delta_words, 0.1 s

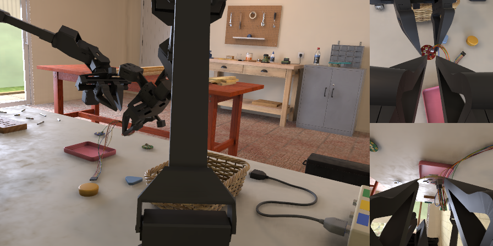R -130 223 823, -57 74 36, -41 13 -90, 34. L -170 178 862, 50 63 -60, -75 -3 -66, 11. Camera 317, 1 23 97, 100 -6 0

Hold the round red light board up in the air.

R left 6 up 6 away 2 tipaway 1 tipleft 2 close 10 L right 8 down 7 near 10 tipaway 0 open 1
